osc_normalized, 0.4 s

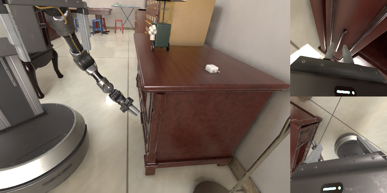R 493 92 642, 0 0 -100, 0 -100 0, 110. L 308 548 78, 89 18 -43, 35 35 87, 26. Camera 809 -21 720, -51 67 -55, 77 63 5

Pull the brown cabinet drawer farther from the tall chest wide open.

[0.000, 0.000, 0.000, 0.000, 0.000, 0.000, -1.00, 0.089, 0.097, -0.075, -0.055, -0.051, -0.121, 0.52]
